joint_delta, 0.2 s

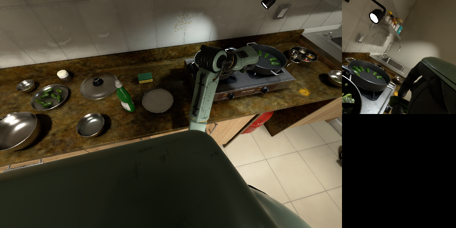R joints -65 35 119 -47 -96 29, 480 480 1118, 46 21 -86, 87 7 49, 9, tips 23 36 129, 24 74 131, 8 54 76, -13 52 68. Torso joints 560. Base. Head 76 58. Camera 47 67 1526, 13 51 -85, 97 -24 0

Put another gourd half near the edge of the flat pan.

R499500501499500500491t501506497i501494498m500499501r500499500 B538500499
